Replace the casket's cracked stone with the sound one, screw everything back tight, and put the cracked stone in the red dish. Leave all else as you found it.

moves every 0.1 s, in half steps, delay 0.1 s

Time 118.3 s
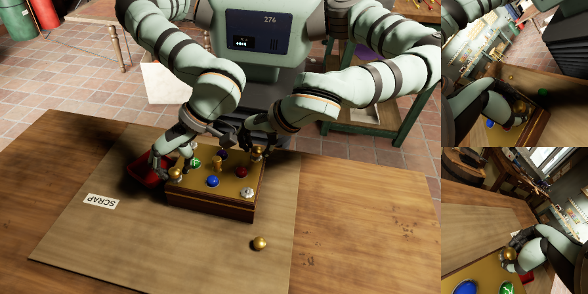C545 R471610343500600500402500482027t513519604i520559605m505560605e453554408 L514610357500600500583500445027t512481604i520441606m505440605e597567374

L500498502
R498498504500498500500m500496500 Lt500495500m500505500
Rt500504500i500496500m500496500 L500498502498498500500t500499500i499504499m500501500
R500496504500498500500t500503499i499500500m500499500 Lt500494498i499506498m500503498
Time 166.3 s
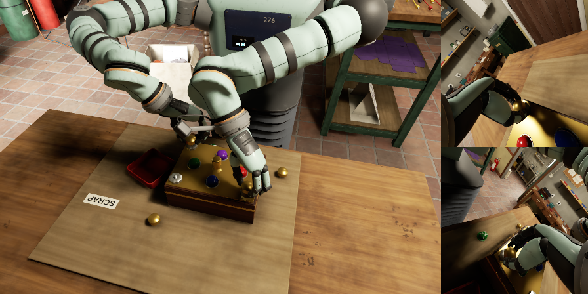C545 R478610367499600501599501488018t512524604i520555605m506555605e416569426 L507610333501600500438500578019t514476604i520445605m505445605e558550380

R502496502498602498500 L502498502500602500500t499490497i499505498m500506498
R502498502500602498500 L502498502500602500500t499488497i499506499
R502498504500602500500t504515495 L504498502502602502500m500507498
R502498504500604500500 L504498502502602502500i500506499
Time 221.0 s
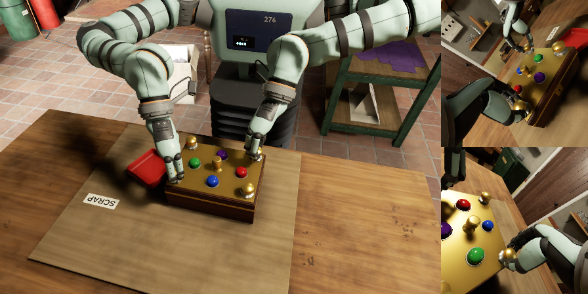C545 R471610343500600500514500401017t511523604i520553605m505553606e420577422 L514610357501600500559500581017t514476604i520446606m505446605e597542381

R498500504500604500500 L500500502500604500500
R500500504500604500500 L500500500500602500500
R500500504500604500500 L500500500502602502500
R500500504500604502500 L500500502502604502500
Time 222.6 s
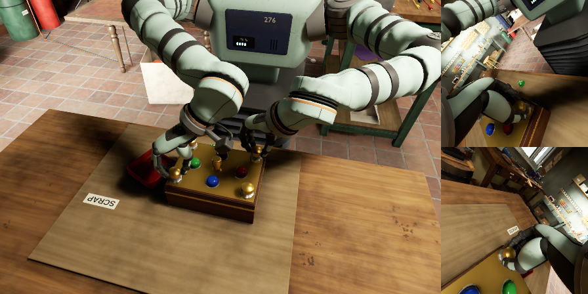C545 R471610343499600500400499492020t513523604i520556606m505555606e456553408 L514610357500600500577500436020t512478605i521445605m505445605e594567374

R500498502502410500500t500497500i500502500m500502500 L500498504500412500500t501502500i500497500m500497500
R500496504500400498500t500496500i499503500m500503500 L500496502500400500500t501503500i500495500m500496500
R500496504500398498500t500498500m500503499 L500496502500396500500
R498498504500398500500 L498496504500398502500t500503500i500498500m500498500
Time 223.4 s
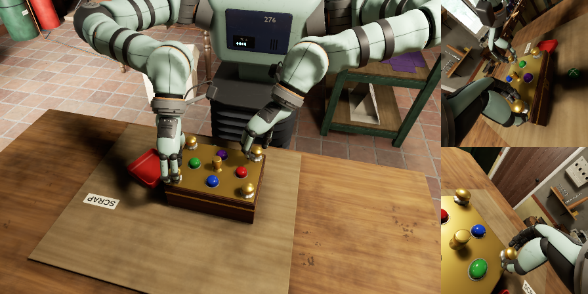C545 R472610344499600500495500400028t513519604i519560606m505560605e423566421 L514610358500600501573499568028t513481605i521440605m505440605e605548381

R496498500502398500500 L498496500498396500500
R498498502502396498500 L500496500498396498500e395444510
R500498502500396498500i501500499 L500496500500396498500
R500498502500398500500 L500496500500396498500
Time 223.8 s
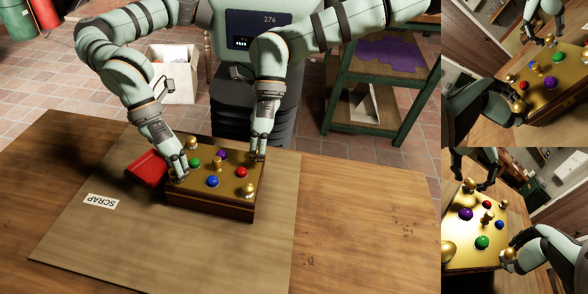C545 R471609344500600500574501432028t513519604i519559606m505560605e420576422 L514610357499600501494499600028t513481604i520440605m505440605e582534383

R502500502500398500500 L500498502500396498500
R504498500500402500500 L500496502500402498500
R504496502500414500500 L500496502500414498500
R504496504498442502500 L500496502500442498500
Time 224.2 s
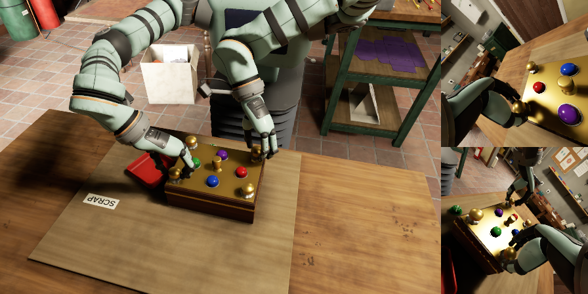C545 R471610343501600500600499490028t513519604i520559605m505560605e432578414 L514610357499600500435499576028t513481604i520440605m505440605e565529388

R505496506498472502500 L500496504500474498500
R503496506500490502500 L502496504500490500500
hold
Re513504493
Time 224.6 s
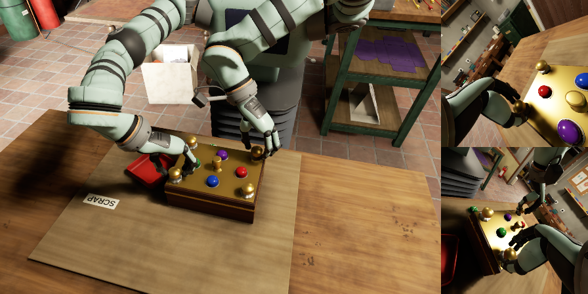C545 R471610343501600500599499511028t513519604i520559605m505560605e441576410 L514609357499600500421500561028t513481604i520440605m505440605e557528391

R502496502500500502500
hold
hold
hold
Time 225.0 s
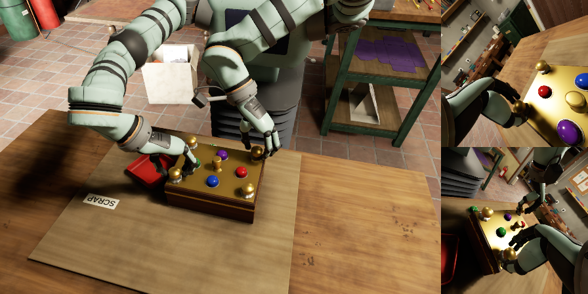C545 R471610343500600500599500511028t513519604i520559605m505560605e442576409 L514610357499600500421500561028t513481604i520440605m505440605e557529391

R500498504t500504500i500496500m500496500 Lt500496500i500506500m500505500
hold
Rt500504500 L502498502500502498500i500506500m500505500
R502496504498502500500t500504500i500496500m501496500 Lt500497500i500502500m500501500
Rt500502500i499500500m501500500 L500498502500502500500i500503499m500502499
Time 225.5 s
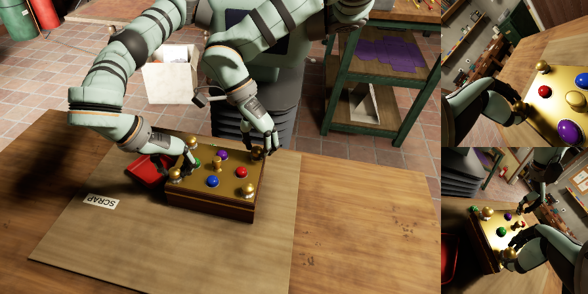C545 R471610343500600500599500511021t513522604i520556605m505556605e443576409 L514610357500600500421500562021t513478604i520445606m505444605e557529391

R500498504500504500500t500508498i499497499m500497499 L500498502500504500500t501491498i499505498m500504498
R502498504500516500500t501514496i499495499m499495498 L502498504500516500500t501486496i499508497m500507497
R502498504500534500500t501515495i499493498m499494497 L502498504500534500500t501485495m500507497
R500496504500564500500t501516495i499492498m500493498 L502498504500564502500t501485496i499508498m500508498
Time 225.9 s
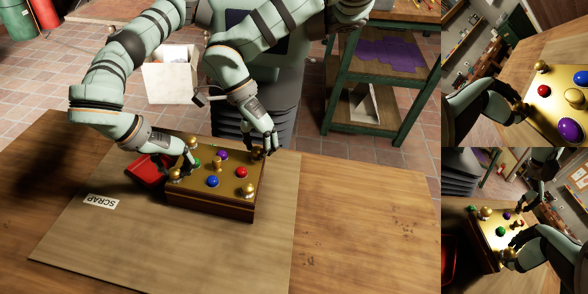C545 R471610343499600500600501505019t513524604i520555605m505555605e440577410 L514610357500600500425500566019t513477604i520446605m505445605e558528391

R502498504500590498500 L502498502500590502500
R502498504498602498500t502514496 L502498502500600500500
R502498504498604498500 L502498504500602500500
R502498504500602498500 L502498502502602502500
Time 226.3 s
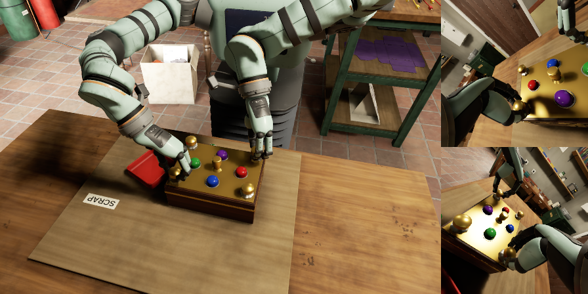C545 R471610343499600500585501447017t512524604i520555605m505555605e424580420 L514610357500600500476500597017t514476604i520446605m506445605e575531385

R502498504500602498500 L502498502502602502500
R502498504500602500500 L502498504500602502500
R502498504500604500500 L502498504500602500500
R502498504500604500500 L502500504500604500500
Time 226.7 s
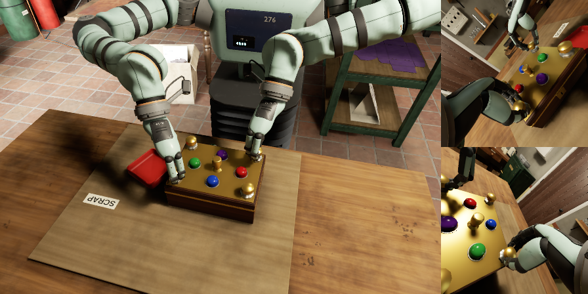C545 R471610343500600500523500403017t511525604i520555605m505555605e419572423 L514610357500600500551500586017t514476604i520446605m506445605e597542381

R502498504500604500500t505515496 L502500502502604502500
R502498504500604502500 L502498502502602502500
R502498504500604502500 L502498502502602502500
R502498502500604502500 L500500502502602500500
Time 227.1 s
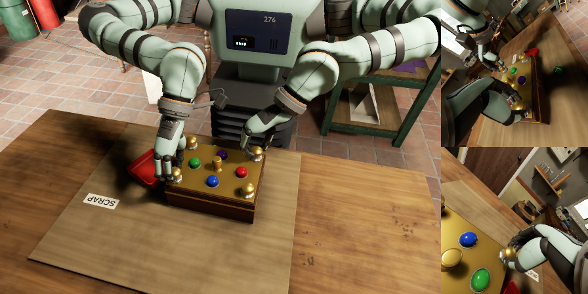C545 R471610344501600500448501415017t513525604i520555605m505555605e429563416 L514610357501600500597499525017t514476604i521446605m506445605e607553380

R500498502500604502500 L500500504502604500500
R500498502500604502500 L500498504502604500500
R500498502502596502500e614484473 L500498504502598500500
R500496502500560502500 L498498504500560500500
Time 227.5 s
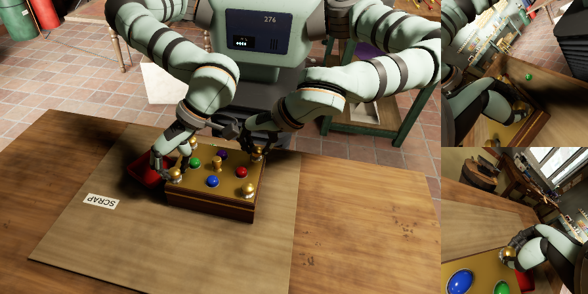C545 R471610343501600500403501476017t514525604i520555605m505554605e449555409 L515610357500600500587500450017t513476604i520446605m506445606e598566375

R500496504498522502500 L498498504500520500500
hold
Rt501514495
Rt501511497i499494498m500495498 Lt500489497i499505499m500506498
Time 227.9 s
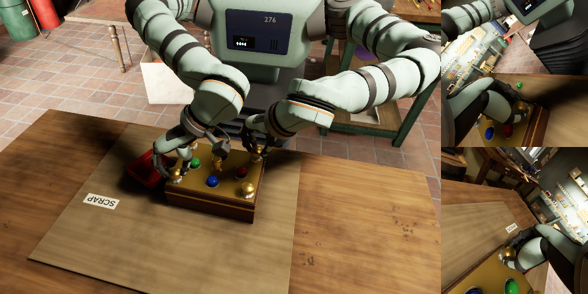C545 R472610343500600499400500503017t514525604i520555605m505554605e458554407 L514610357500600500570501428017t513476604i520447605m505445605e592567374

R500496502502496500500t500504499i500498499m500498499 L500498504500496498500t500496499i500502499m500502499
R500496502502490500500t500499500i500501500m500501500 L500498504500490498500t500501500i500499500m500499500
R500496502500482500500t500499500i500501500m500501500 L500498502500480500500t500501500i500498500
R500498502500468500500t500498500i500502500m500502500 L500498502500466500500t500501500i500498500m500498500
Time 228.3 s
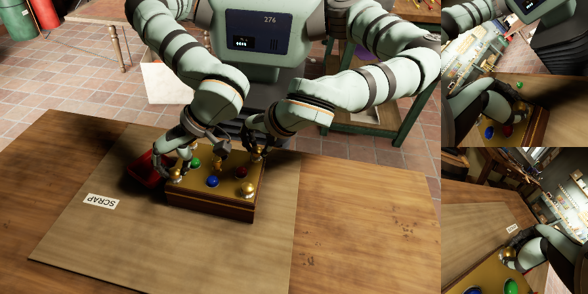C545 R472610343500600500400500499019t514524604i520556605m505555605e458554408 L514610357500600500572500431019t513477605i521446605m505445606e593567374

R500498504500438500500t500498500i500502500m500502500 L500498502500438498500t500502500i500497500m500498500
R498498504500412500500t500497500i500503500m500503500 L500498502500412498500t500504500i500496500m500496500
R498496504500400500500 L498496502498400500500t500503500
R498496504500398500500i500501500 L498496504498396502500
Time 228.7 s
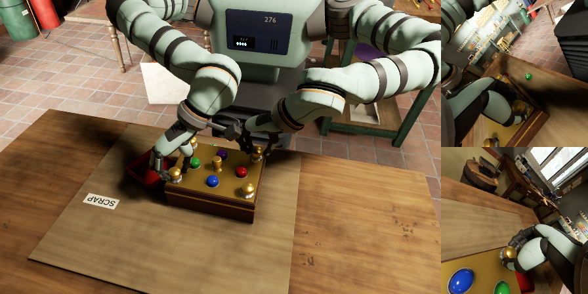C545 R472610343500600500410500456024t514522604i520559605m505558605e445554411 L515610357501600500595499468025t513479605i521443605m506441606e602564376

R498498502500398498500t500498500 L498496504498396502500
R498498502500398498500i500499500 L498496504500398500500
R496498502500398498500t499499500e435544538 L498496502500398500500m500501500
R496498502500396500500 L498496500500396500500i499500500
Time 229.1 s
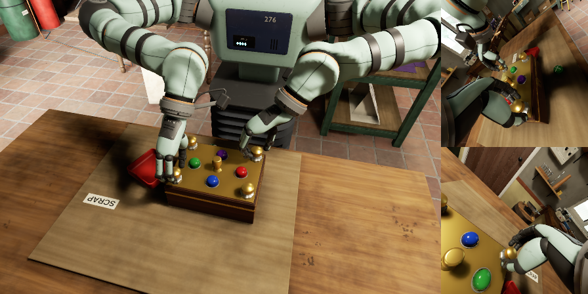C545 R472610344500600500466500406027t514520604i520560605m505560605e426563418 L515610357501600500590499544028t513481605i521441605m506439606e606551380

R498498500500398500500 L498496500498396500500
R498498500500398498500 L498496500498396500500
R498498500502398498500i500501500 L500496500498396500500
R500498500502398498500 L500496500498396498500e387446519
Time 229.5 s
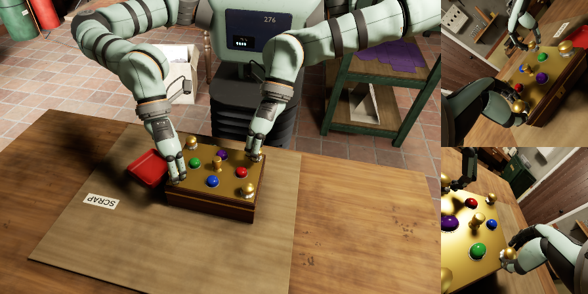C545 R471610344499600500551501414027t513519604i520559605m505560605e419574423 L514610357499600501523499597028t513481605i520441605m506440606e588538381

R502498500500396500500 L500496500500396498500
R502498502498396500500 L500496502500396498500
R502498502500396500500 L500496502500396498500
R504496502500404500500 L500496502500402498500
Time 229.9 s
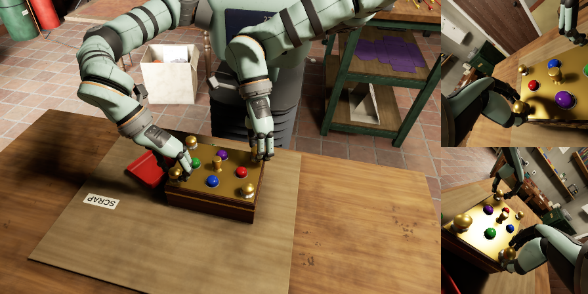C545 R471610343500600500594500465028t513519604i520560605m505560605e427578417 L514610357499600500457499590028t513481605i520441605m506440606e570530386

R504498504498440500500 L500496504500440498500
R505498506498478502500 L500496504500480498500
hold
hold
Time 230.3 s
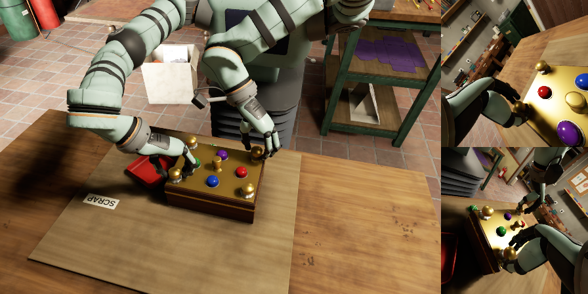C545 R471610343501600499599499512028t513519604i520560605m505560605e442576409 L514610357500600500421500561028t513481605i520441605m506440606e557529391

hold
hold
R502498502
R502496500 L504500502
